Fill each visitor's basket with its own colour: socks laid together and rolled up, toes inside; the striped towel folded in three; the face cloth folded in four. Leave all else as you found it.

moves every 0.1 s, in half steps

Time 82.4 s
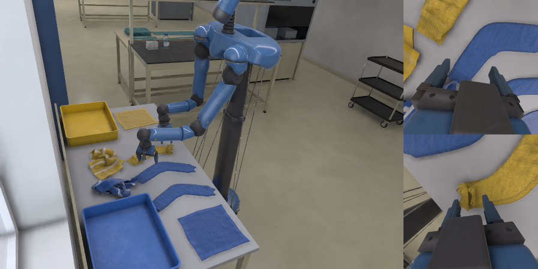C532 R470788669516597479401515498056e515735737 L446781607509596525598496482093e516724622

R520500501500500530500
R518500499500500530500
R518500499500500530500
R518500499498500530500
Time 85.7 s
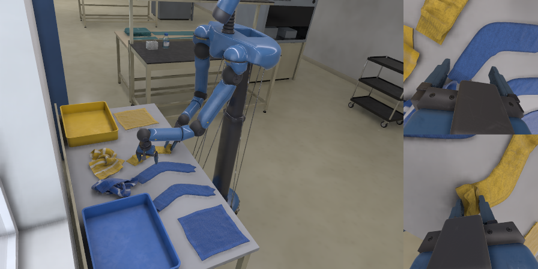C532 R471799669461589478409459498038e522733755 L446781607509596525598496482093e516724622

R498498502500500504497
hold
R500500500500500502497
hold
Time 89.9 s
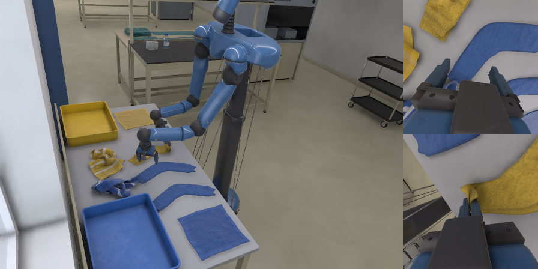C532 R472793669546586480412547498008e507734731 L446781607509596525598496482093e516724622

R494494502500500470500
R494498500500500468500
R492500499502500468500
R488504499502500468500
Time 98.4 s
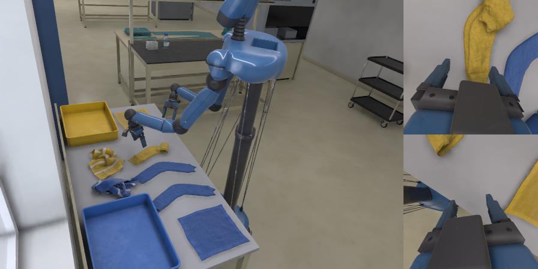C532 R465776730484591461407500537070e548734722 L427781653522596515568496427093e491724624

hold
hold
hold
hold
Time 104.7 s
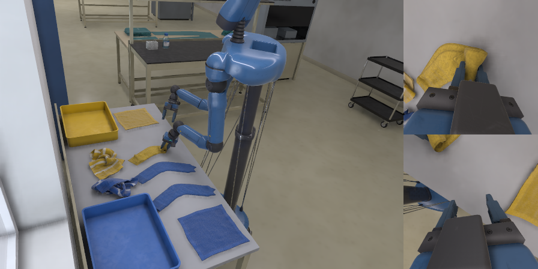C532 R465780730484590460407500537070e547737723 L464800669461591516592539503027e542737603

L500500500500500498500
L500500500500500498505
L500498500500500496500
L500496500501500492500
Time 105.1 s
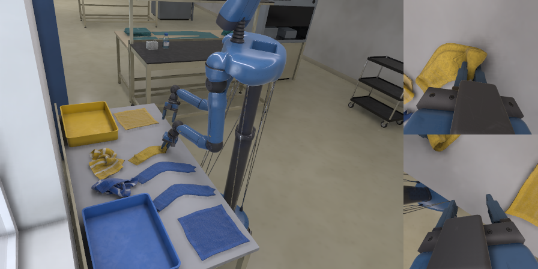C532 R465780730484590460407500537070e547737723 L464800670463591516593537503019e542737603

L502494500499498484500
L504492500500498474500
L502488500502498470500
L500486500502496468500
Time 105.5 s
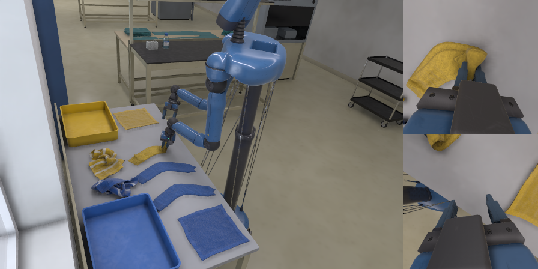C532 R465780730484590460407500537070e547737723 L465798669481597517598518505019e538738608

L498484500500496468500
L498482500500496468500
L500486500502496470500
L500488500502496470500
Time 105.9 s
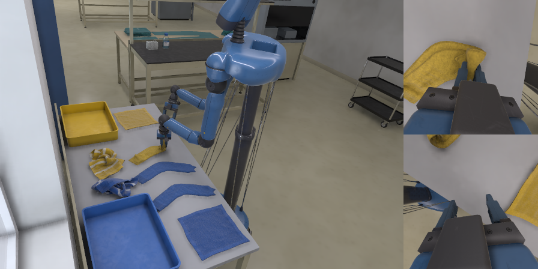C532 R465780730484590460407500537070e547737723 L465795669504598518600494508018e530738615

L500492500502494470500
L500492500504492470500
L500492498504492470500
L498492498504492470500
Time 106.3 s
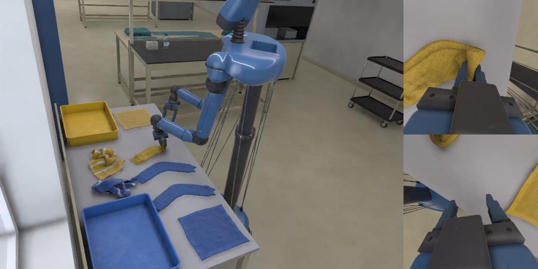C532 R465780730484590460407500537070e547737723 L464793669525594522595472513018e522737619

L498492500506492470500
L498492498506492470500
L498492498504492470500
L498494498504492470500
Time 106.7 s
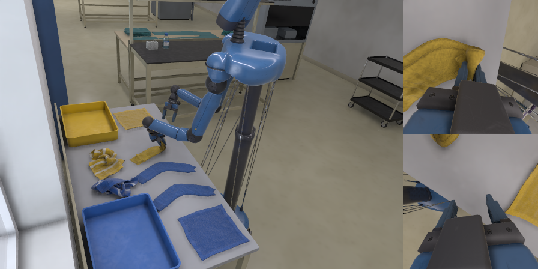C532 R465780730484590460407500537070e547737723 L464791669542587527587453517018e513736622

L498494498504492470500
L496494498506492470500
L496496498508492471500
L496498498508492473500
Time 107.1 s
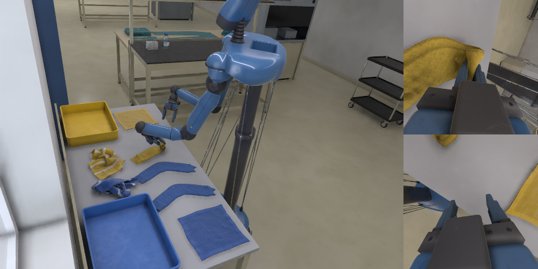C532 R465780730484590460407500537070e547737723 L463790668560572535570432519018e503733623

L496498498508490473500
L496500498508490473500
L496502498508490473500
L494504498508490473500
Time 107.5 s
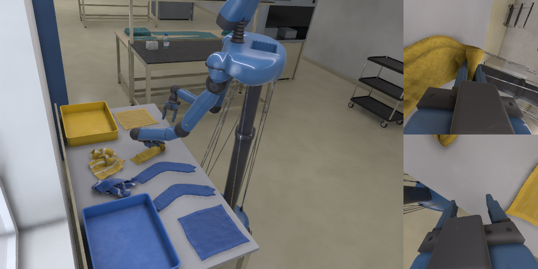C532 R465780730484590460407500537070e547737723 L462790668570557543555419519018e494729623

L494504498508492478500
L496502500505496484500
L500500500503498492500
hold
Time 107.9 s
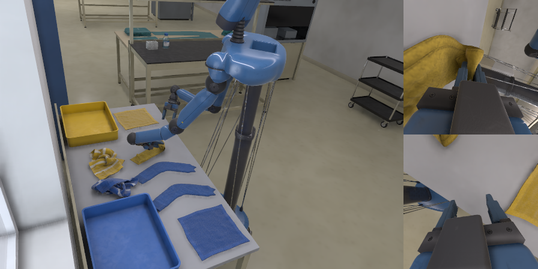C532 R465780730484590460407500537070e547737723 L461791668575546548543412517018e485724624

hold
hold
hold
hold
hold
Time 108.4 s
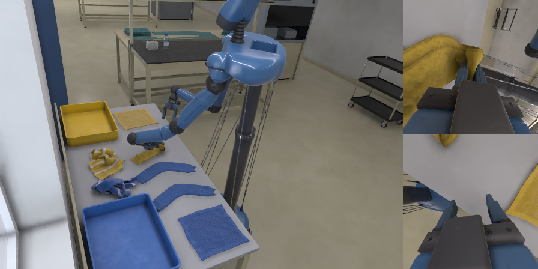C532 R465780730484590460407500537070e547737723 L462791668574546548544412517018e486725624

hold
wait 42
L496502500500496500500
L492504499500492498500
L488506497500490498500
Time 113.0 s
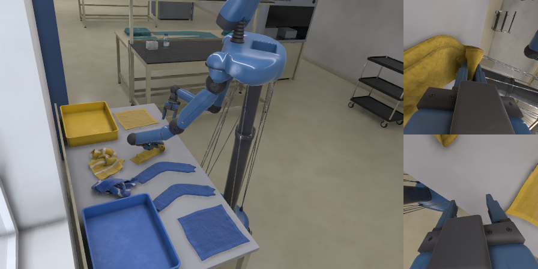C532 R465780730484590460407500537070e547737723 L461791668574546550543412518018e485724623

L486508497500486498500
L486508495500486498500
L486510493500486500500
L486510493500486500500
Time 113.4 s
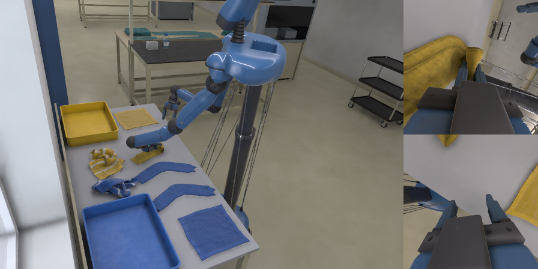C532 R465780730484590460407500537070e547737723 L458793667568545558540411523018e484724622

L488510493500488500500
L490508493500490500500
L496506494500494500500
hold
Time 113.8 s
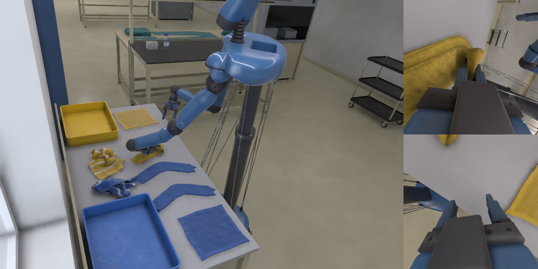C532 R465780730484590460407500537070e547737723 L456795665564545563537411525018e483724620

hold
L500500500
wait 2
L500498500500498502506
L498496500500498502517
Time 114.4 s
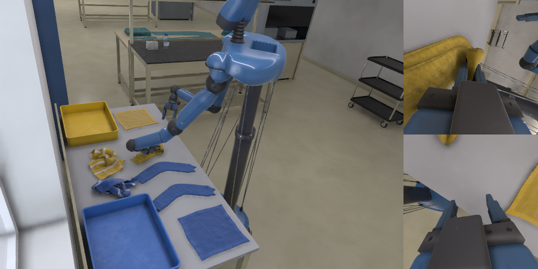C532 R465780730484590460407500537070e547737723 L455795665563545563538411526018e484724620

L498494498
L498492498498500502520
L498494498
L496494498498500504509
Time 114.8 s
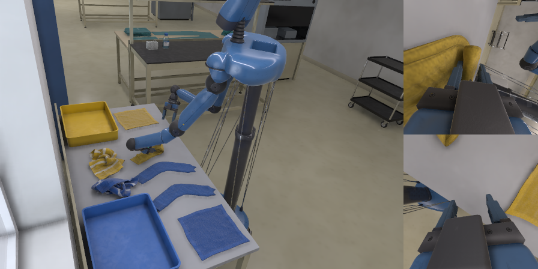C532 R465780730484590460407500537070e547737723 L455794665563547563539412527038e486725619

L492494495498500506500
L490494493498500506500
L485494489495500508500
L479494484493500510500
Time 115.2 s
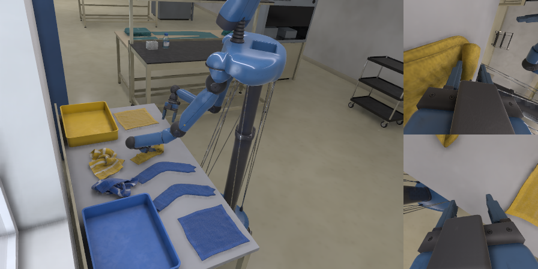C532 R465780730484590460407500537070e547737723 L453793663560551561543415529040e488726619

L475494484493500510500
L475492484493500510500
L477490484493500510500
L479490486493500512505
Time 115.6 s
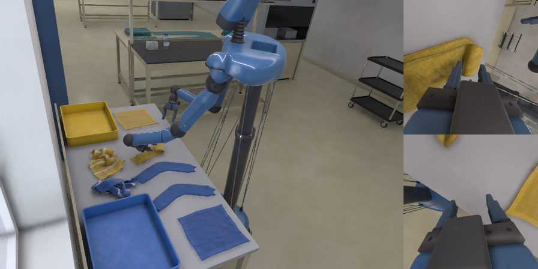C532 R465780730484590460407500537070e547737723 L447791660556559559549420533040e488727618

L487490489491500513500
L492490493489500515512
L496492498487502519500
L496490498486502521507
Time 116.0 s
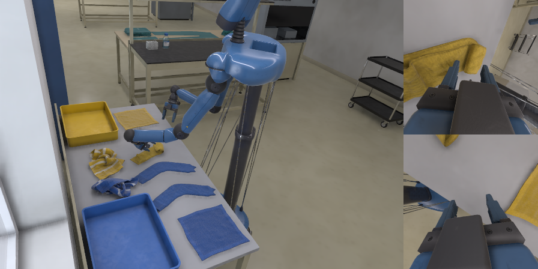C532 R465780730484590460407500537070e547737723 L445789658548570553559429540052e494729618

L496488498484500523500
L498488498484500525508
L500486500484500525500
L500486500484500523503
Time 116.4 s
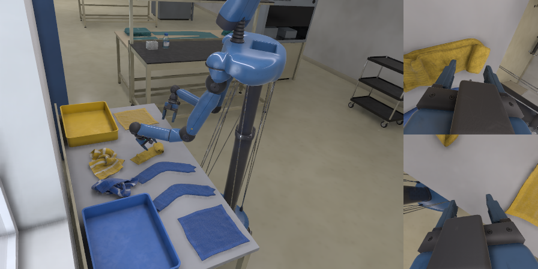C532 R465780730484590460407500537070e547737723 L444787658534583543570447547067e503733618

L498488500489500519500
L500492500493500514500
L500496500496500506500
hold
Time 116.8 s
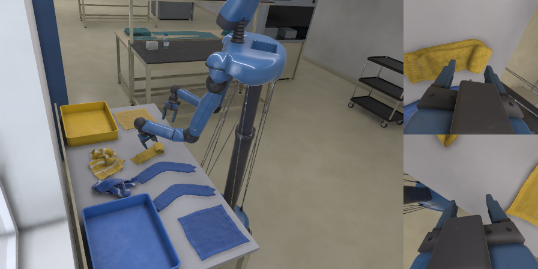C532 R465780730484590460407500537070e547737723 L444785658525589538575458550070e508735618

hold
hold
L506500504498502506503
L509500509493502514506
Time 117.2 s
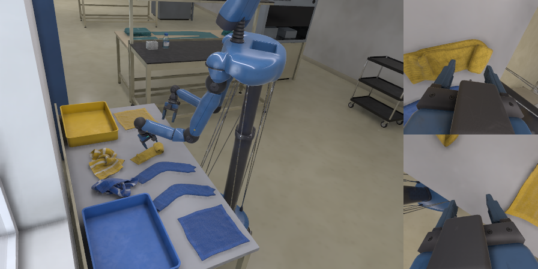C532 R465780730484590460407500537070e547737723 L444785658525589537576458550070e508735619

L513500513489504519500
L517500515484506525509
L519498517484506527500
L519498517484504527504
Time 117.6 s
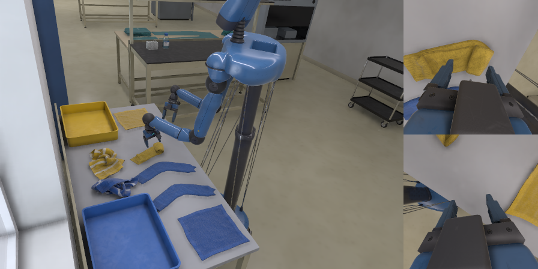C532 R465780730484590460407500537070e547737723 L448785661509596526584479551079e517737619

L519500515484504527500
L519500513484506527504
L517500511486506527500
L517500511486506527500
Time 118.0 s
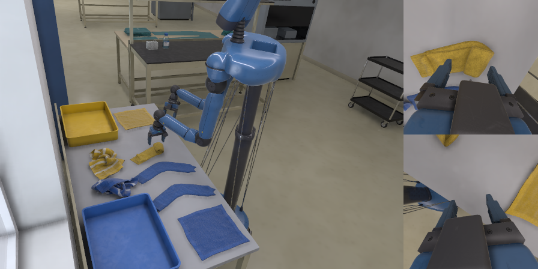C532 R465780730484590460407500537070e547737723 L451785664492598515587500549087e527738616

L519504511486506527500
L521506514486508527500
L523514512486510527500
L524522508488510525500
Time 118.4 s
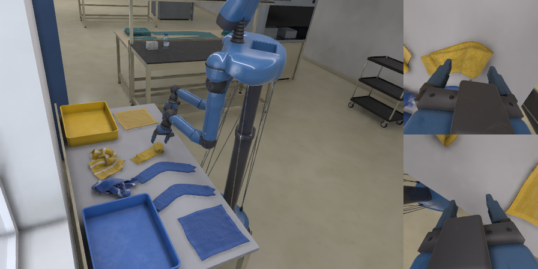C532 R465780730484590460407500537070e547737723 L456786667469595504587526542087e534738612

L518526505490508523500
L508528503490506521500
L498528498493504514500
L490528495498502506500
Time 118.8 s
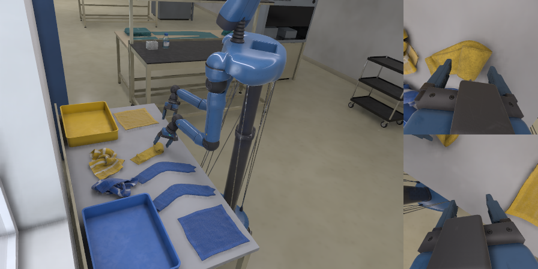C532 R465780730484590460407500537070e547737723 L458792668455589500584542535087e537738608

L488524495500500504500
L488518495
hold
L498502498
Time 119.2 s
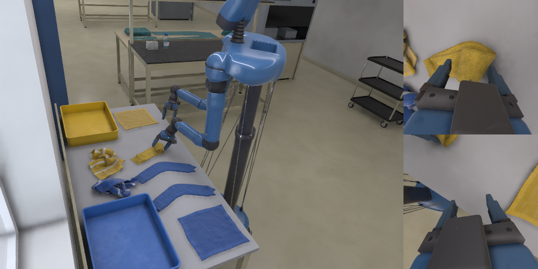C532 R465780730484590460407500537070e547737723 L456797667454589499583543535087e537738608

hold
hold
L500502500500500500489
L500504500500500500476
L500506500
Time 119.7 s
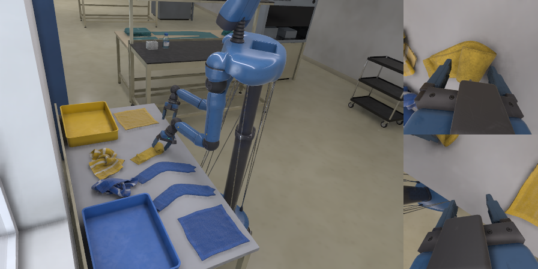C532 R465780730484590460407500537070e547737723 L456797666454589500583543535087e537738608

L500506500500500500464
L500508500
L498506500500500502469
L500506500
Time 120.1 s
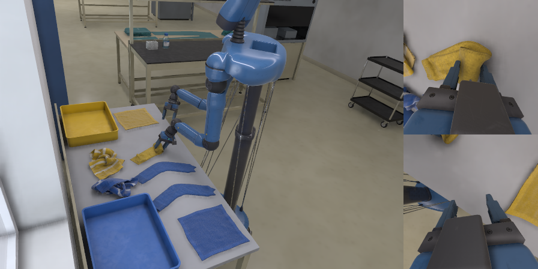C532 R465780730484590460407500537070e547737723 L456798667454589500583544535048e537738608

L502506500500500500490
L500506500500500500490
L500504500500500500494
L500502500
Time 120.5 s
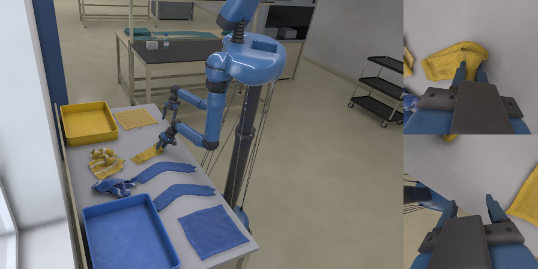C532 R465780730484590460407500537070e547737723 L456800667453588499583544535025e537738608

hold
hold
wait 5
L500500500500500498497
L500500500500500496504
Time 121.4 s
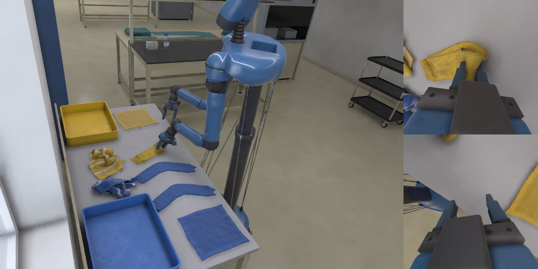C532 R465780730484590460407500537070e547737723 L456800667454589499583543535025e537738608

L500498500502500494500
L500496500505498490507
L502494500509496483500
L502492500512496475500
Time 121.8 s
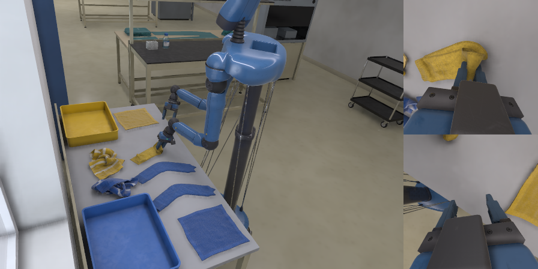C532 R465780730484590460407500537070e547737723 L456799667463593503586533538021e536738610

L500490500512496473500
L498486500512494473500
L498484500512494473500
L498484498512494471500
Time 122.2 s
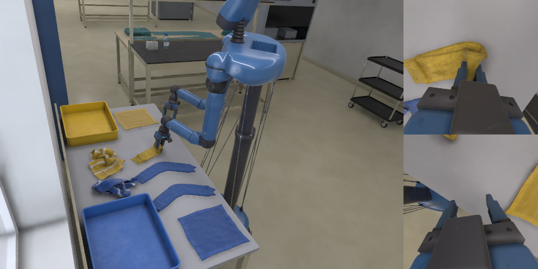C532 R465780730484590460407500537070e547737723 L456796666483598512589510544021e532738613

L498486498514494473500
L498490498514494473500
L498492498514494475500
L496492498514492475500
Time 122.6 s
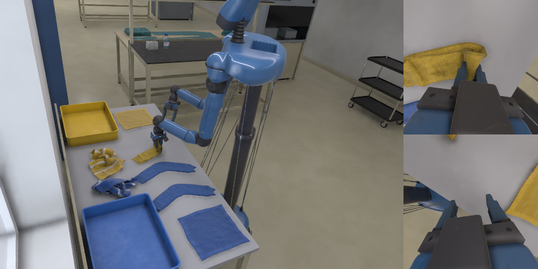C532 R465780730484590460407500537070e547737723 L455794666502598522587487548021e526738617

L496494498516490475500
L496492498516488475500
L496492496516490477500
L496492496516490477500
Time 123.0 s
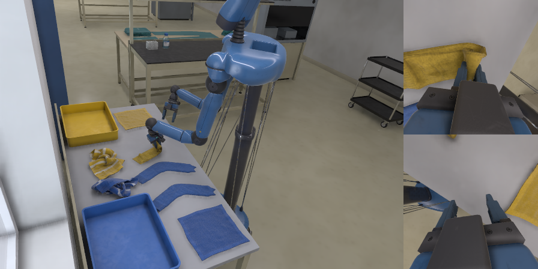C532 R465780730484590460407500537070e547737723 L454792665516593533580468551021e520737618

L496494494516490475500
L496494496516490475500
L496494496516490477500
L494494496516490477500
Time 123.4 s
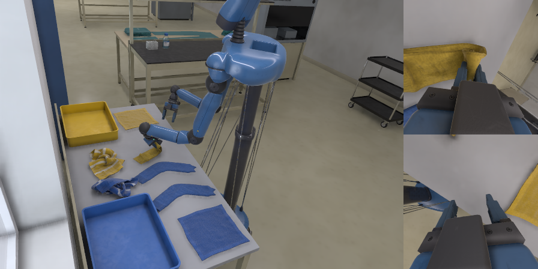C532 R465780730484590460407500537070e547737723 L453791664531583547566446552021e514736618

L494494494516490477500
L494496496518488479500
L496496496520488479500
L496498496520488479500
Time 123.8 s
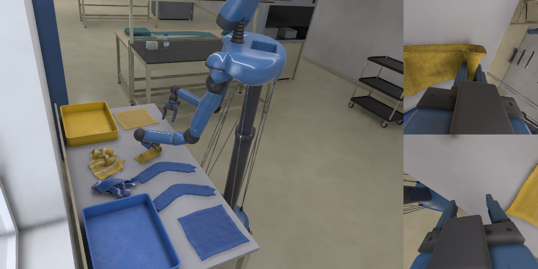C532 R465780730484590460407500537070e547737723 L452790663539569561552429548021e508735617

L494500496520488479500
L494500494519488481500
L494502494519488481500
L493502491519488481500
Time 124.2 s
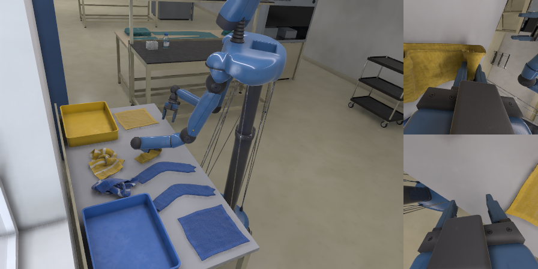C532 R465780730484590460407500537070e547737723 L451790662541555573538417541021e503733615

L491504489519488481500
L487508487519486483500
L485510485515488489500
L487510487509492493500
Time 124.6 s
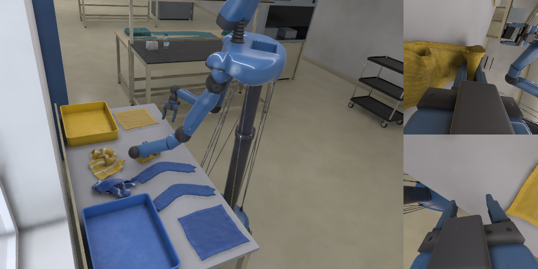C532 R465780730484590460407500537070e547737723 L448792659540539583524408532021e495730612

L493506491504496496500
L498502498
hold
hold
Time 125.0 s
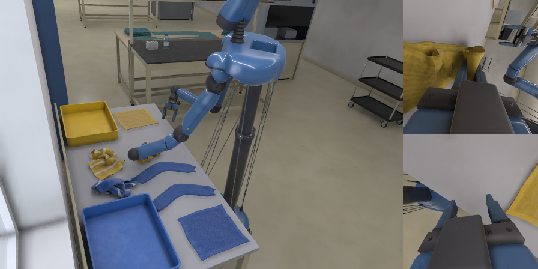C532 R465780730484590460407500537070e547737723 L447793658539537584522407531021e493729611

hold
hold
L500500498500500500504
L498500496498500500511
L498500494498500502500
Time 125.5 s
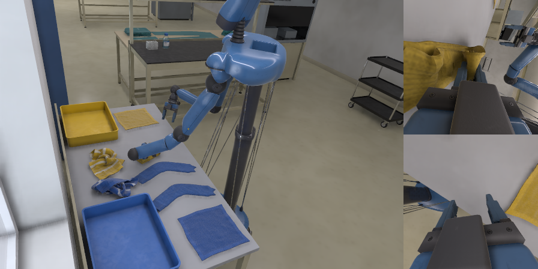C532 R465780730484590460407500537070e547737723 L447793658539538584522408531024e493729611

L497498492498500504519
L497498492496500504500
L497498492496500502505
L497498492496500502500
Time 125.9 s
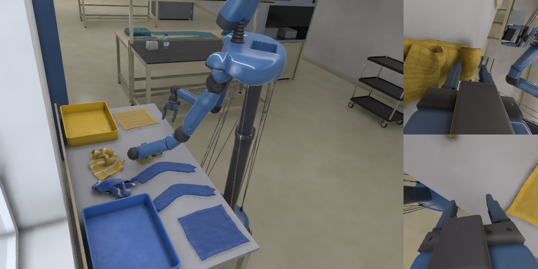C532 R465780730484590460407500537070e547737723 L447793656538541583524409534045e494730611

L494498494496500504503
L496498494496500504500
L496496494496500504500
L493494489492500505500
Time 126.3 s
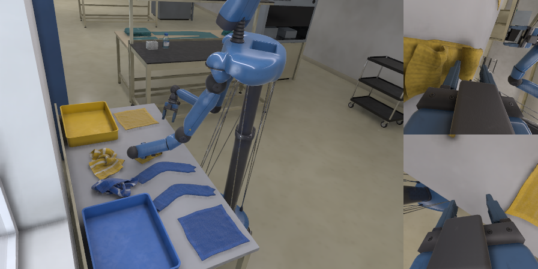C532 R465780730484590460407500537070e547737723 L446792655537544582526411537048e495730611

L489494485489500507500
L485494479489500507500
L484492475489500507503
L482490475489500509500
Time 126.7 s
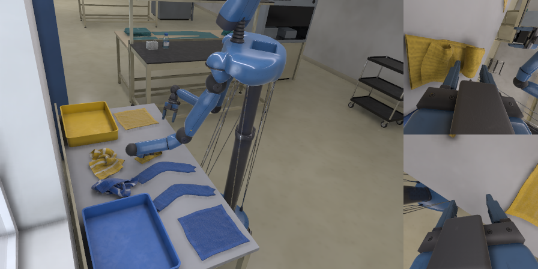C532 R465780730484590460407500537070e547737723 L442791650534554577532416545048e497731610

L482490477487500509504
L485488479487500507500
L489486483489500507505
L493488489485500511500
